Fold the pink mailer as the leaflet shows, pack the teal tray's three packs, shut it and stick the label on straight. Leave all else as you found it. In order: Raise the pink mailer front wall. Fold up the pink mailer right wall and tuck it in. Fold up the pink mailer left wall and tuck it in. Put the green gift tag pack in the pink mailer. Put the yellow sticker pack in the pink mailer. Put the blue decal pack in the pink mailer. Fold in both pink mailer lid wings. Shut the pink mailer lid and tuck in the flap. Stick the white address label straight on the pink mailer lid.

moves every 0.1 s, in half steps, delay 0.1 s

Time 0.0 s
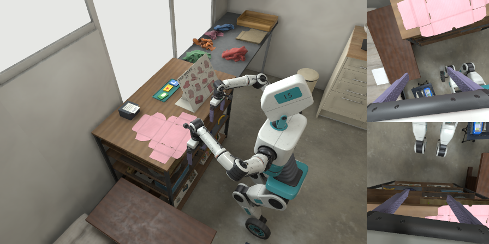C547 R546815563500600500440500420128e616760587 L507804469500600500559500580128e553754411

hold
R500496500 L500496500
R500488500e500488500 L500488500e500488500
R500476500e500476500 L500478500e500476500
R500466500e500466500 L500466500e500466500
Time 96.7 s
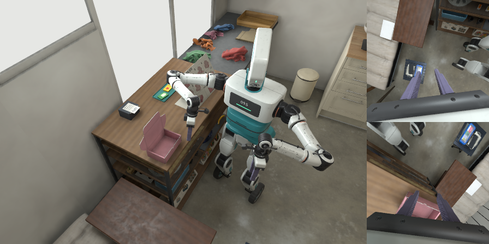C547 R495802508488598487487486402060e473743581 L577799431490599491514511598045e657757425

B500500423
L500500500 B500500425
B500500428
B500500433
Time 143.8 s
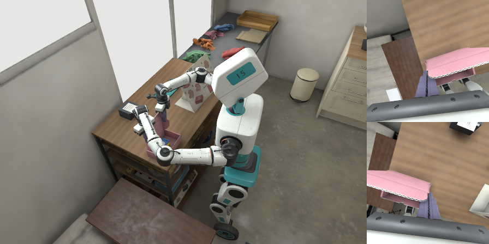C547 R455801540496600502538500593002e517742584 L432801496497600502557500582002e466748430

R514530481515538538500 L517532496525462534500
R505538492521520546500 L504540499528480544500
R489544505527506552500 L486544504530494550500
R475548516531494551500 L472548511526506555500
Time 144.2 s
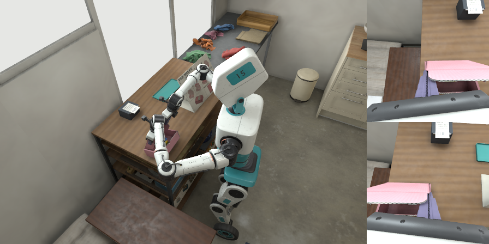C547 R457806537465591520558505582002e520739588 L434806496464591519537495593002e469753412

R470544520536488548514 L467544515520512556500
R480528513524492530500e487506480 L478526510512508537500e515528471
R495514503507498510500 L495512503
R498504501500500500500
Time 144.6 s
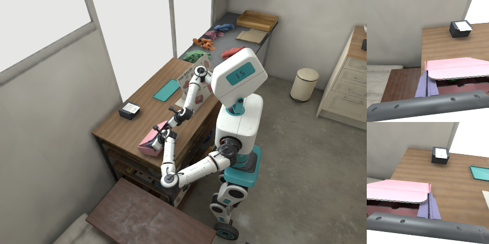C547 R452812540439571534551504586002e518741585 L429813498438571533544496590002e474763401

hold
hold
R503498498
R528470491
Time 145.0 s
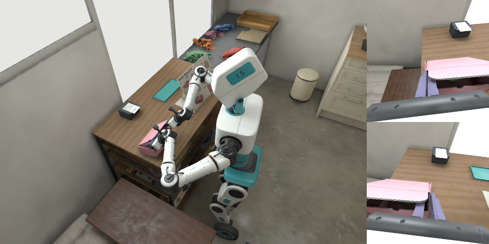C547 R452813540439572533551503586016e517741585 L429812498438571533544497590002e474762401

R553444489498498501536
R545460525493484500500
R522496570484468498539 L500506500500500500500
R492518575475452498500 L500512500502502506500
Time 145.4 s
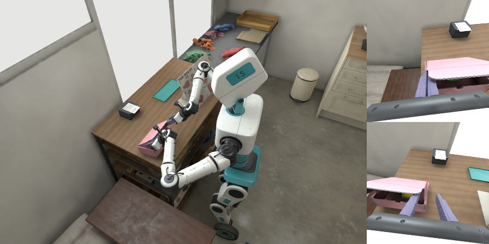C547 R461805546436574521540509591073e530738600 L429812498438571534545496589002e474762401

R472524552469442496500e637530614 L502518496503502512500
R465520530470442498523e605516570 L505522492503502512500
R465510516476454499500e557506532 L503518493503502508500
R465506501479462501500e518504510 L506516498502504506500
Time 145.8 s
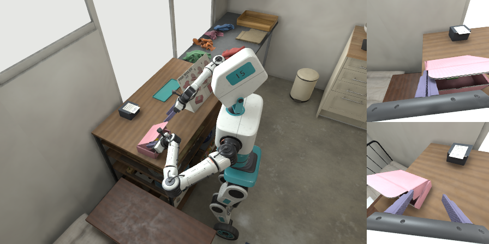C547 R455810554437575478502529596098e552742617 L430815497431562537546499589002e476766398

R467510500484466501500e502514503 L505516497502502506500
R469510504484466501500e494538502 L506514498503502505500
R463510498481464500500e482572498 L504514499503502505500
R460510490480460499500e465590482 L504516499504502507500
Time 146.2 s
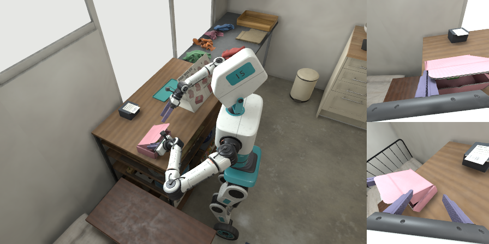C547 R447812554446570453477542588099e550751617 L430816497426555539547500588002e478770396

R460512486478456500500e445580467 L503516498505502508500
R463510488479460501500 L503516498504502509500
R477504491488476503500 L503518498506500513500
L505518497509500513500
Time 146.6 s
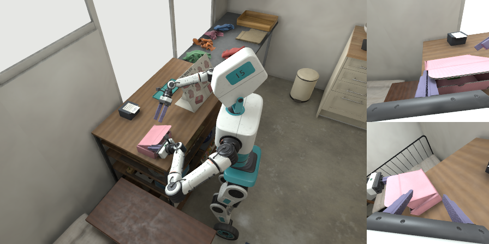C547 R440813552462562431456553572099e541763611 L431819497423547542548500588002e479773395

L505514497505500508500
L503508498502500503500
hold
hold
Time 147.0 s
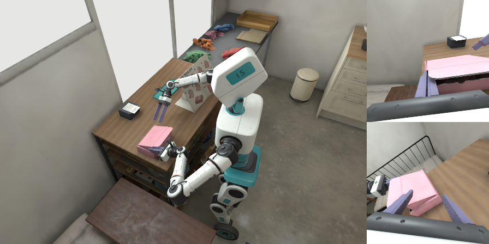C547 R440813552462562431455553572099e539764610 L432821496419540544548500588002e482777394

hold
R479508471
R458518444500500500495
R457526435501498502500
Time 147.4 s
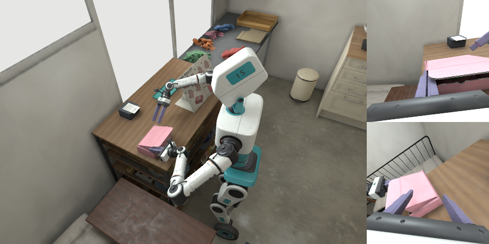C547 R437814547462561431455553572099e537764608 L432821496419540544548500588002e482778394

R467528445503496505488
R481530460504494507500
R491526472504492509500 L500502500499500498514
R497516485
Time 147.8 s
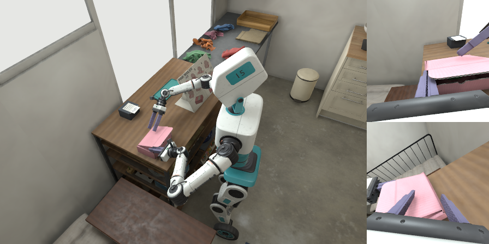C547 R431821537463562431450550571087e529768600 L432821496419540544548500588002e482778394

hold
hold
L505496497
L534480475
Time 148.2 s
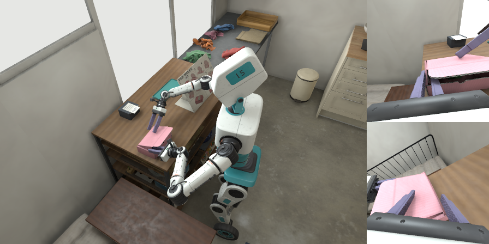C547 R430822535462561430448548571087e528769599 L432821496420541544548500588016e482777394

L556466451
L529474438
R500502500504498502497 L489492440498500497508
R501504497505492508500 L483496459490500480500e514452467
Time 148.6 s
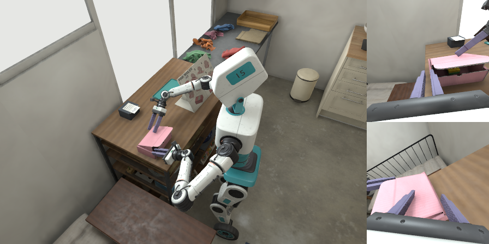C547 R430822535462561431448548571087e528769599 L439816486420541543548500588016e487774385

R503508493508486516500 L496492476481500464514e492442491
R503512493512482518500 L507488486477500458500
R502512492513482520494 L510486486475500454500
R502514489511480521493 L522492505475500454510
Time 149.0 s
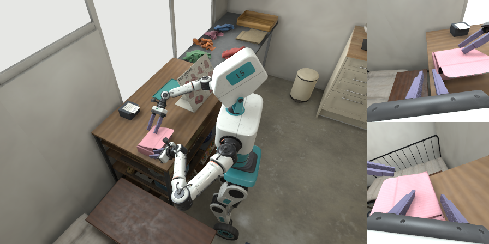C547 R430822534462561431436537567080e528770599 L438814480434566536548500588030e488763381

R503514491513480523500 L551502553477500453500
R503514493513482520500 L571510590475500454510e414474632
Re499502498 L580514603476500456500
L577518600477500458510
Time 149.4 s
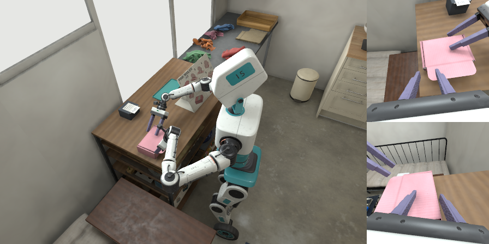C547 R431824532463561431423521560077e528773598 L451815496464591520548500588050e471754408

L572522592479500461500
L560526573484500468500
L537516545490500480500
L516508521496500491500
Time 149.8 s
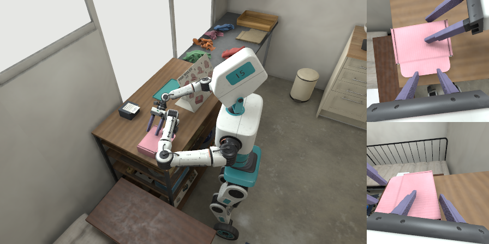C547 R431824532462561431423521560077e528772598 L463819511486599507548500588060e466755429

L504502507
hold
hold
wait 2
R500502500500500500495 L502526499
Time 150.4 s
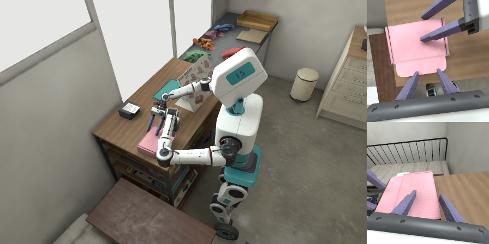C547 R431824532462561431423521560077e528772598 L465819513488599507548500588060e466755433

R500504500500502500500 L503550498
L503556498
R500502500 L503556498
R501502502502500499500 L508560497
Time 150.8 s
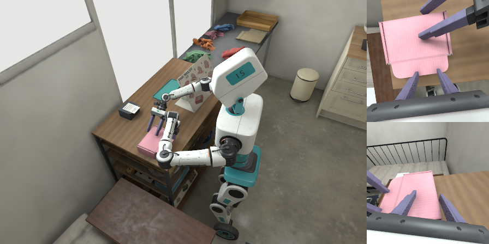C547 R431824532462561431424521561074e529772598 L465827513488599507548500588060e466760433

L509564496
R498506501 L503546498
R499504498499502498500 L494522502
R498500497493514486503 L489490505
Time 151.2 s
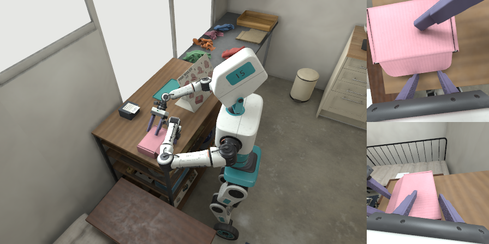C547 R431824532462561431424522561072e529772598 L466839512488599507548500588060e467766433

R495494496486524471507 L486470507
R496492493481528464500 L480458510
R496490491481526467509 L479456511
R500492488484522472500 L477456513e497468509
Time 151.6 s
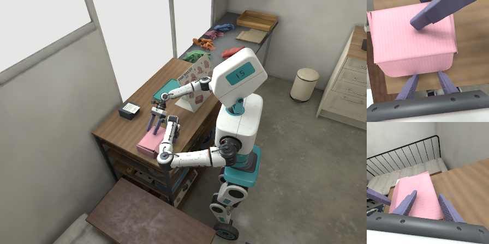C547 R429823532461561431442542570082e527770597 L464833513489599506548500588060e467763434

R498496489486518475500 L476460511e497470507
R501496490490512480500 L473462513e499480513
R502498492494506487500 L468468516
R505502492497502492500 L461476521
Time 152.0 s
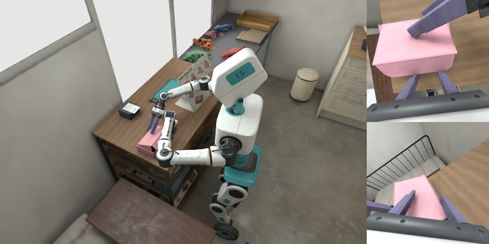C547 R427821532461561431458555572083e526769596 L460825515489599506549500587060e466758437

R507508493501500497500 L459486522
R511516491508496502500 L469492515
R513524491516492506500 L484494508
R517526489518490510500 L491494504
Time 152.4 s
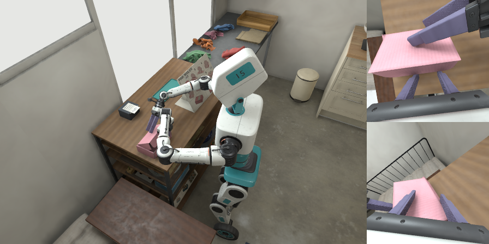C547 R427819532459560431460556573082e526768597 L455825518489599506548500587060e467758439

R513524491518490512497 L494496502
R510520493517490511500 L496496501
R508518495514490510500 L497496499
R502508496507492507500
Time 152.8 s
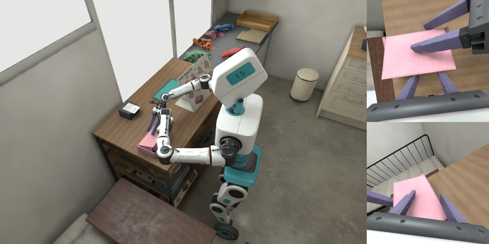C547 R429822531458564436452544576082e527767598 L455825518489599506548500588060e467758439

hold
R502504496
hold
hold
L497496502
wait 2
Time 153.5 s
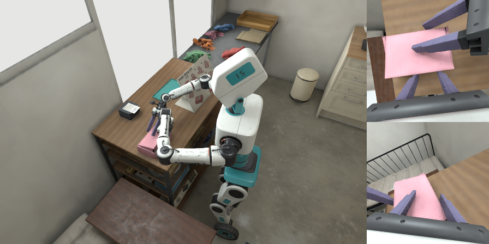C547 R429823531458565437448540575080e527767598 L455825518489599506548500588060e467758439

hold
L507494496
R502504496501498502500 L517490489
R500506493504486509500 L513488491
R496508491505474518500 L510490493
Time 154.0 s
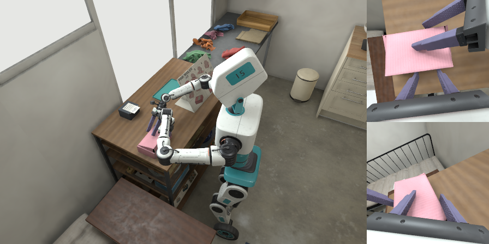C547 R429823530458564436446539575079e527768598 L457823517488599507548500588060e466758437

R496510491507470522500 L508488495
R498512489510470522496 L507486496
R498510489512472526500 L508484497
R499514491514476525500 L507484496
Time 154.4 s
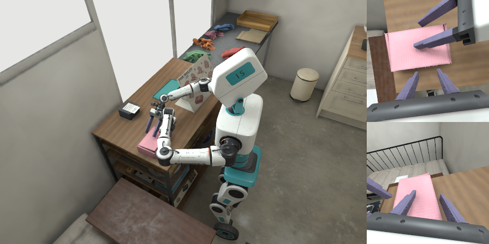C547 R428824529462562431428527564079e526772595 L459821516488599507548500588060e466757436

R499512496511486517500 L505490497
hold
hold
hold
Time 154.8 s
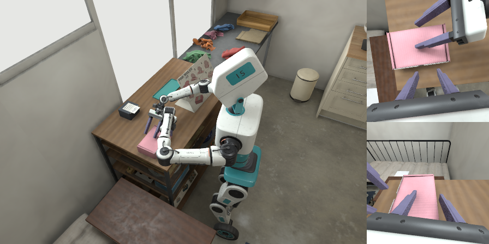C547 R428825527462561430419514556075e525774594 L460819515488599507548500588060e466756436

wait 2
R492468510506500501500 L481490496502480489496
R485434522509500503492e495448510 L462478489506458477491
R478432548527504511500 L454482485509448473500
R482460574544508516485 L457490485510444472487
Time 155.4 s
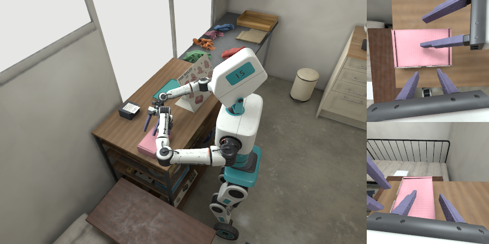C547 R426818530461563432419511557075e525768595 L456816514496600508533494594060e466756435

R480476590551508519500 L455494486509444470500e500504486
R479486595554508520492 L452494488509444470495
R479488595554508520500 L450494490507444471500
R480488594554510520493 L452494488507444471495
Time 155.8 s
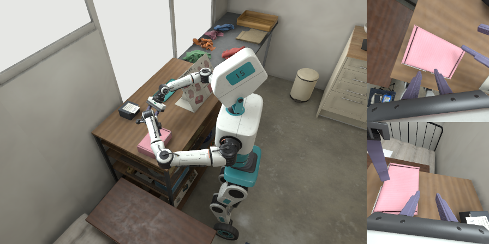C547 R422812548448576461423478560052e527753600 L446814511513598517489485598042e466757432

R477490596554510520500 L452492488510444472500
R468494597551508519495 L450492490510444472496
R456508591544506516500 L448494491507444471500
R448522584538506514496 L450494492507446471495
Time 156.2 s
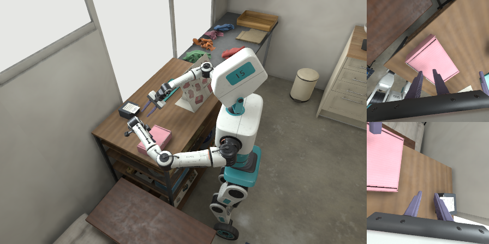C547 R415809572434575500434442547040e527744599 L434813508526590534440488579033e467760431

R448528577532506512500 L450492492509448473500
R451524568528506510500e475516469 L454494492508454476500
R469516544519504507500e480514477 L471496495505470485500
R484506520e491510489 L487498499501486494500
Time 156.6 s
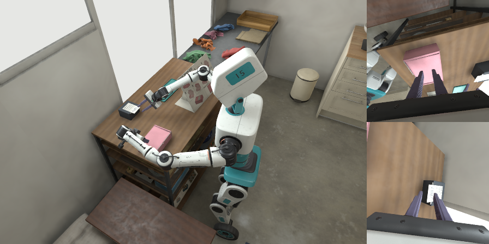C547 R405815588428567519441427534036e522748594 L423811507529582549414499552028e467762433

R495504508503500501500 L496498501500494500500
R499502503501500502500
hold
hold
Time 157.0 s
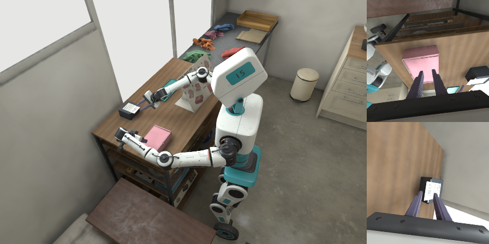C547 R404815589428566521442426533036e522749593 L422811507527582550412500548028e467762432

R480518506
R460534512
R458534508
R468524506500500500495
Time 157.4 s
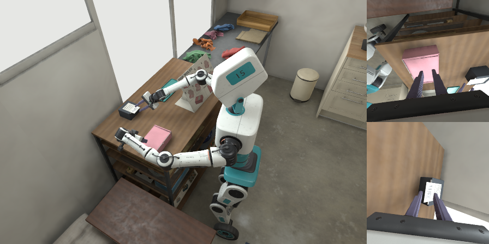C547 R399819591428566521442426533036e519753589 L422811507527582550412500548028e467762432

R480500506
R487482506500500500495
R493482504
R495490503501500502495
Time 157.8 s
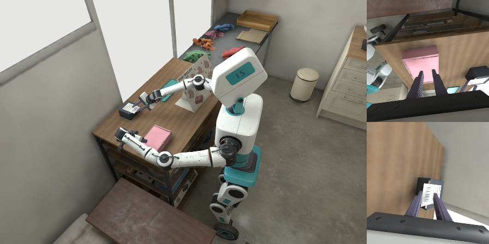C547 R395820592428567520441426533032e516756584 L422811507527582550412500548028e467762432

R497500502
R497500502501500502495
R497500502501500502495
R498502501500500500495
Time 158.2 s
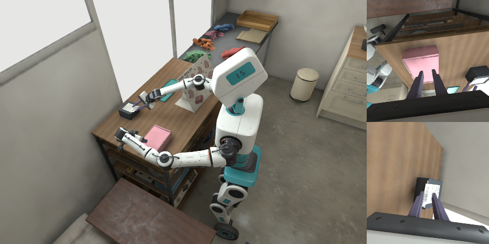C547 R394819592428566521441426533027e516756584 L422811507527582550412500548028e467762432

R499502498500500500495
R500500500500500500495
R500500500500500500495
R501500502500500500495
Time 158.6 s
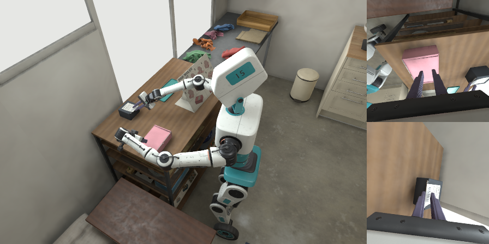C547 R394819592428566521441426533013e515756583 L422811507527582550412500548028e467762432

R501500502500500500496
R501498502500500500497
R500500500500500500497
R499500498
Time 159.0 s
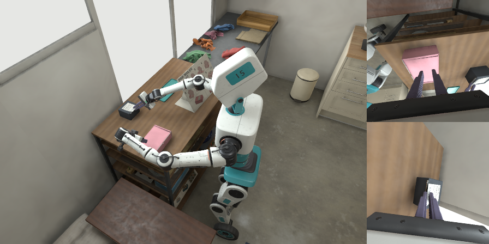C547 R394819592428566521441426533008e516756584 L422811507527582550412500548028e467762432

R499500498500500500497
hold
hold
hold
